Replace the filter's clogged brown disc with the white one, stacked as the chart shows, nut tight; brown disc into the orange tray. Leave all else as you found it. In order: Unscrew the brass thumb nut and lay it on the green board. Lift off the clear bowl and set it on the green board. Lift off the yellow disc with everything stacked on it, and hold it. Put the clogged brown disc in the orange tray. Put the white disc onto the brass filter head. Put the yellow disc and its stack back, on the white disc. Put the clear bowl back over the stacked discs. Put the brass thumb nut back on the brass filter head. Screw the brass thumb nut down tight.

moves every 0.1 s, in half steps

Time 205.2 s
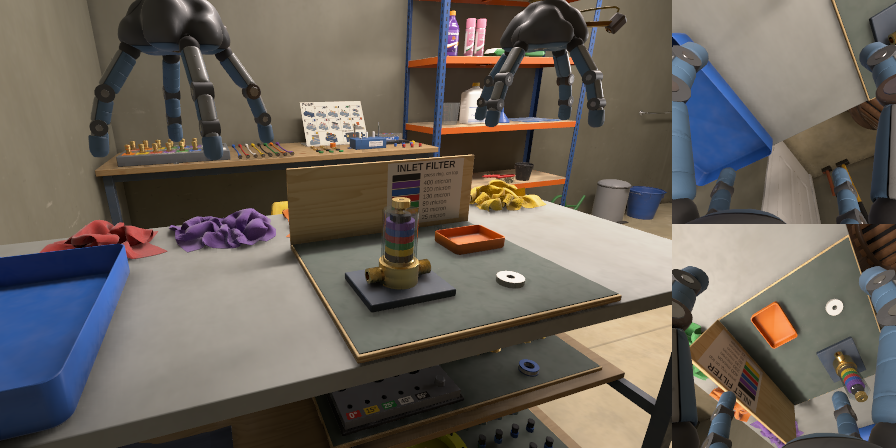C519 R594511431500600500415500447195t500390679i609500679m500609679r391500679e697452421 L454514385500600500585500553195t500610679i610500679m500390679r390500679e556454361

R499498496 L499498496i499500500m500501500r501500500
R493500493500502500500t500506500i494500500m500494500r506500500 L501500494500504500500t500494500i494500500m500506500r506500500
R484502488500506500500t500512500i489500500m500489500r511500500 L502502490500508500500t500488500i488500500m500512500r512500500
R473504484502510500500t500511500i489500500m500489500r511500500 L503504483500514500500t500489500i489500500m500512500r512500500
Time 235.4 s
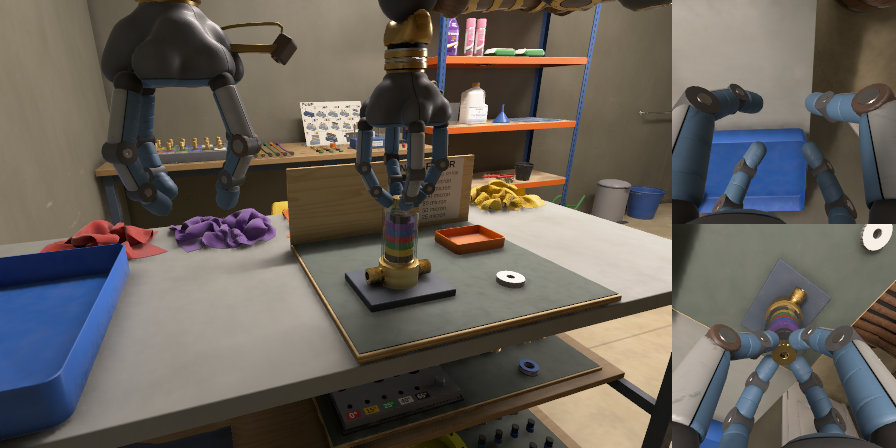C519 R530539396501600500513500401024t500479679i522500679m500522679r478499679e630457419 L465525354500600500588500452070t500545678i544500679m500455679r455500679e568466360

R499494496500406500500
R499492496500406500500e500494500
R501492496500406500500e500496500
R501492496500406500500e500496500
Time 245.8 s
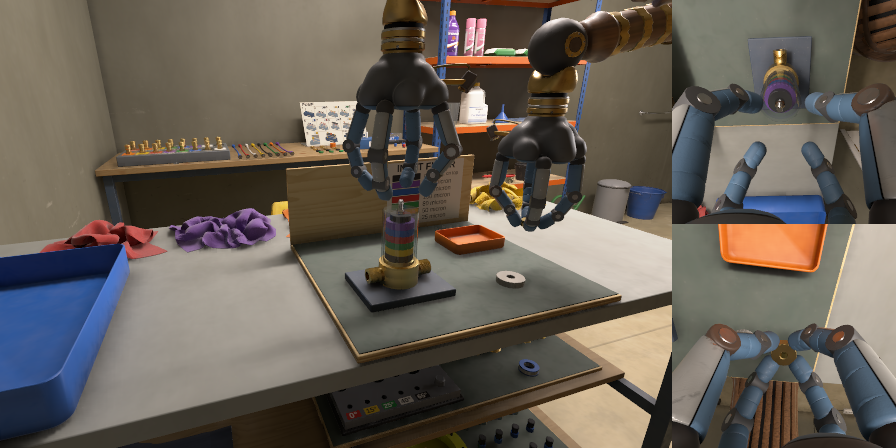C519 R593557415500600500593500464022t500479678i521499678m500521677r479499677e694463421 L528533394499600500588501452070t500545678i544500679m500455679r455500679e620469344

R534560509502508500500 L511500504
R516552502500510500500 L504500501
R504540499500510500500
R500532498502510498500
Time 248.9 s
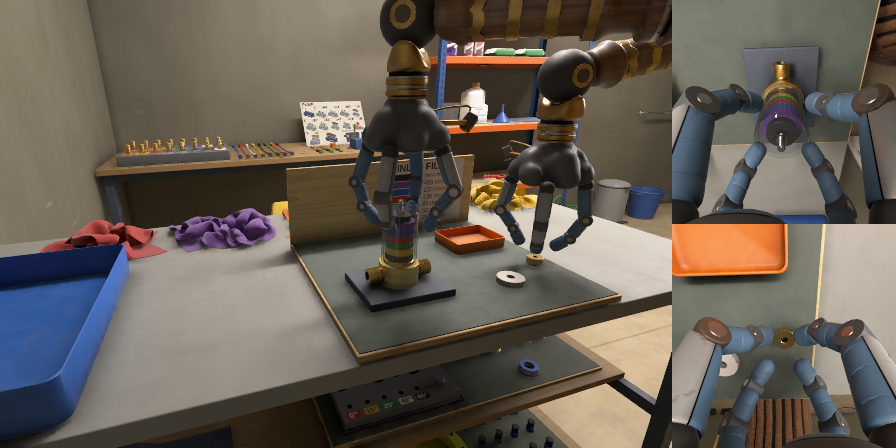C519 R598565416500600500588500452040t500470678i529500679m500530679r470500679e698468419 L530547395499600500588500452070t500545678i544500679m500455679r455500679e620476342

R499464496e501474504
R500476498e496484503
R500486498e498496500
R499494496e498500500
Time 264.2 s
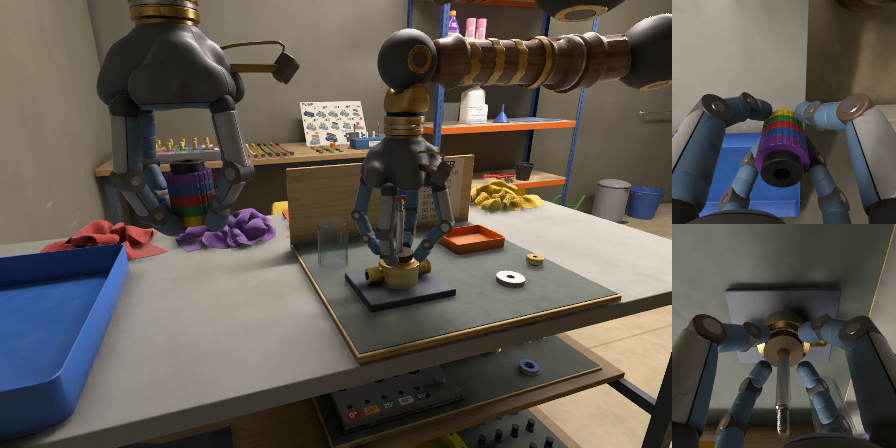C519 R529561395500600500411500546045t500468679i533500679m500533679r468500679e632487414 L466530349500600500588500452041t500530678i531500679m500469679r470500679e569469360

Rt500511500i488500500m500488500r513500500
Rt500500499i499500499m500498499r502500499
R502498498t500503497i494500496m500494496r507501495
R502488498t500506496i490500494m499489494r511500493
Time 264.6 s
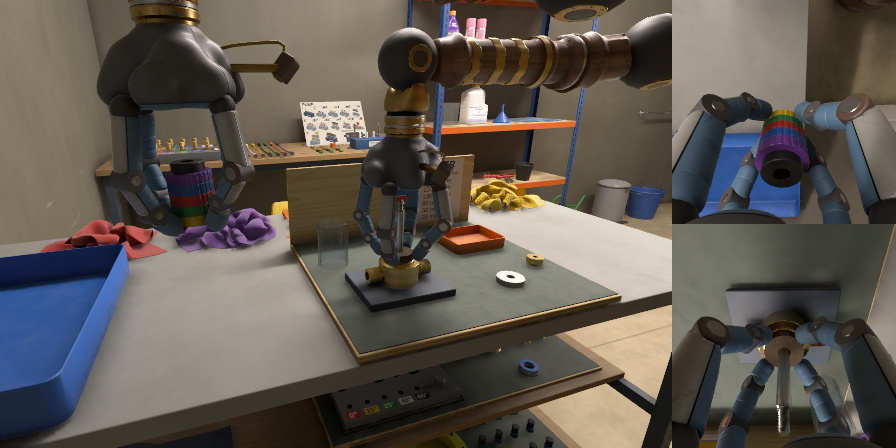C519 R530560395500600500411500546042t500469678i531499679m501531679r470500679e632487414 L466530349500600500588500452041t500530678i531500679m500469679r470500679e569469360

R500470498t500508496i488501494m499488494r513500493
R500460498r512500495
R502454498500498498500t500507497
R502440498e493468507
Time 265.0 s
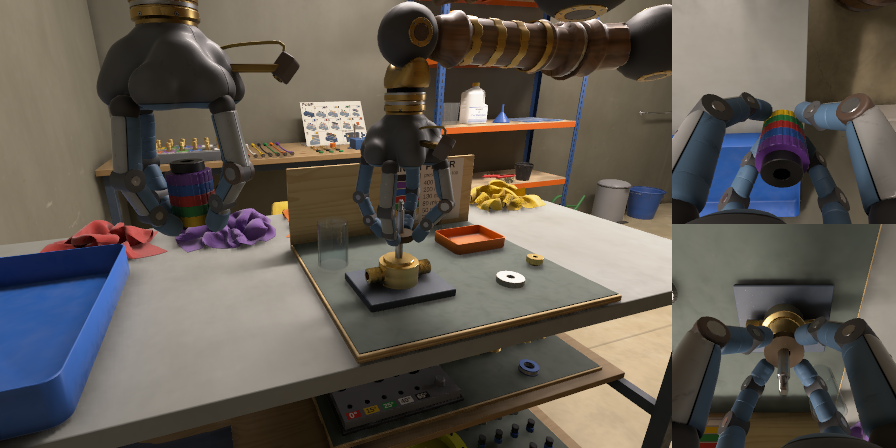C519 R530551395500600500411500545041t500470678i530499678m501530679r470500679e632484415 L466530349500600500588500452041t500530678i531500679m500469679r470500679e569469360

R502424498e491458509
R502410500e494452511
R507404503500498500500
R526426524
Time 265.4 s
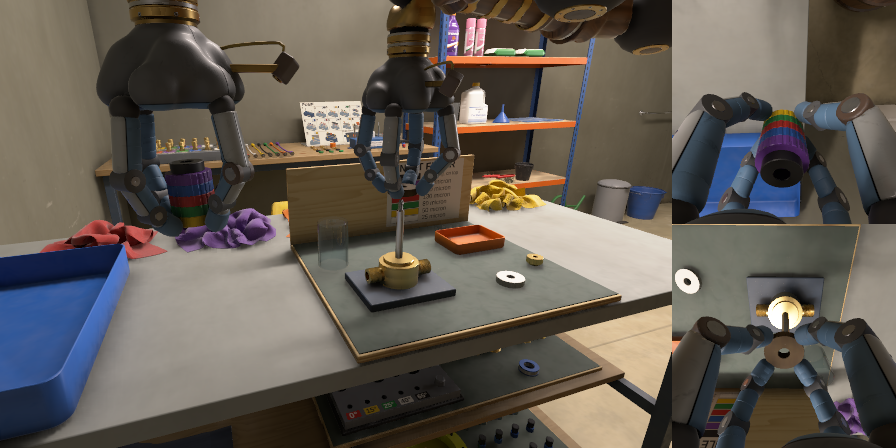C519 R530534396500600500410500544041t500470678i530499678m501530679r470500679e631473418 L466530349500600500588500452041t500530678i531500679m500469679r470500679e569469360

R552456551
R567482567e570492520
R573498570500498500500e573496517 Lt500495498m501511495r507500497
R571512570e573506511
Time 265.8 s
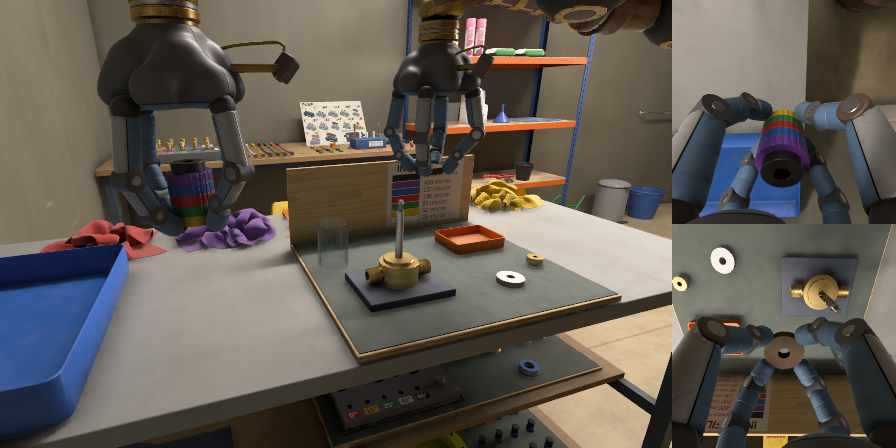C519 R545529411500600500410500543041t500470678i530499678m501530679r470500679e646471422 L466530349500600500588500452041t500530679i531500679m500469679r470500679e569469360

R569522568e572510507
R565534565500498498500
R562546561
R557558556
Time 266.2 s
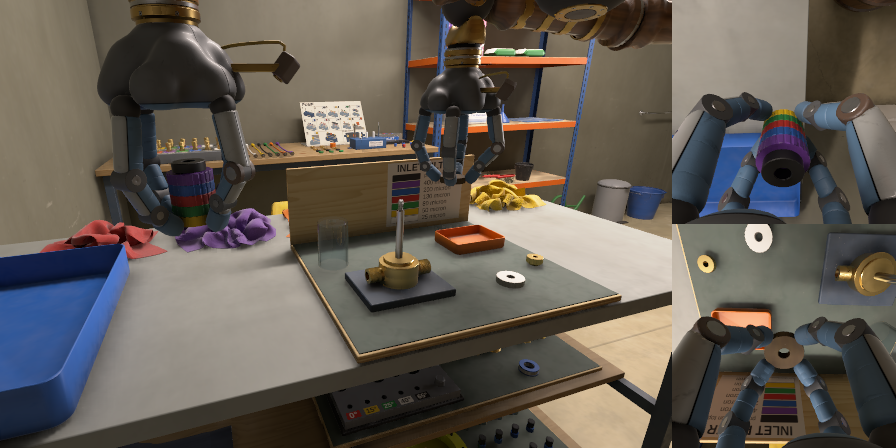C519 R560538426500600499409500542041t500470678i530499678m501530679r470500679e662475422 L466530349500600500588500452041t500530679i531500679m500470679r470500679e569469360

R552564551502500500500e547530493
R545566546e539526492
R540566538502498500500e531528491
R533558531e523528490
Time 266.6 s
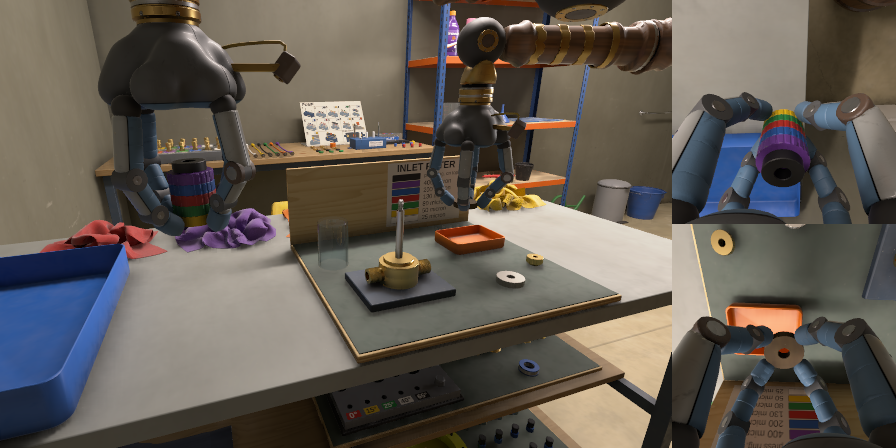C519 R570553436500600500409500541041t500470678i530499678m501530679r470500679e672481421 L466530349500600500588500452041t500530679i531500679m500470679r470500679e569469360

R528548524e517524491
R521534517e509516495
R514524512500498500500e504508497
R507514505e500506498
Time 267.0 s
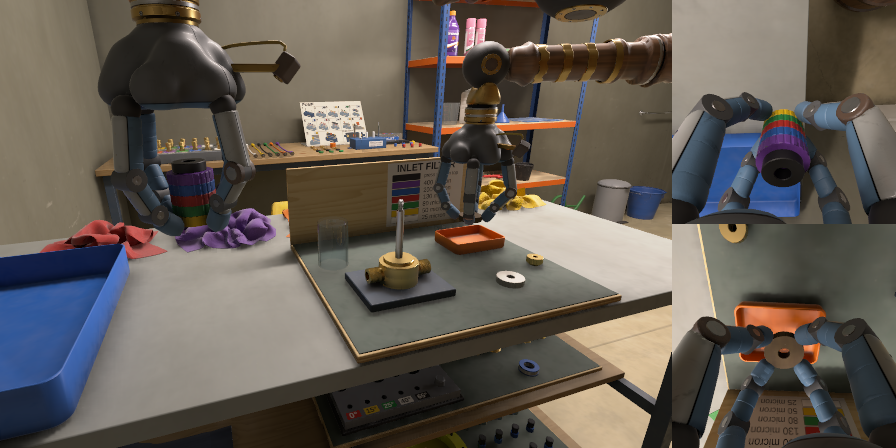C519 R574560440500600500409500541041t500470678i530499678m501530679r470500679e676485419 L466530349500600500588500452041t500530679i531500679m500470679r470500679e569469360

R504508501
R502502500502500500500
hold
hold
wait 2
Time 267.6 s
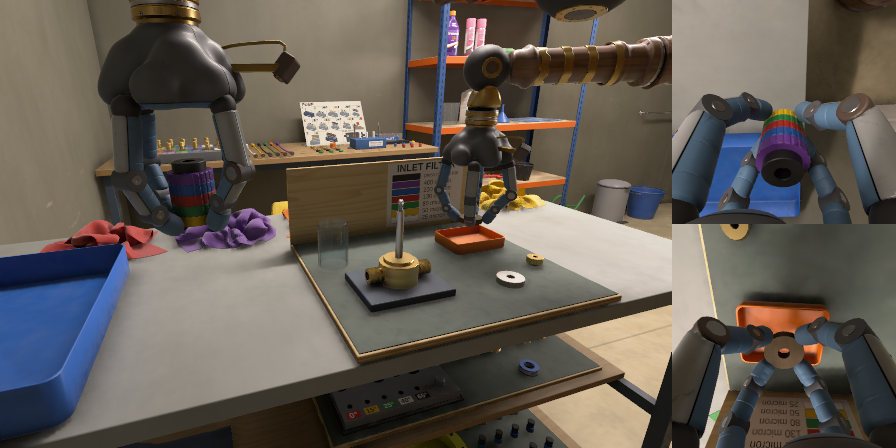C519 R575562441500600500409500540041t500470678i530499678m501530679r470500679e676485419 L466530349500600500588500452041t500530679i531500679m500470679r470500679e569469360

hold
R499496496
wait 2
Rr512499494
R499500496
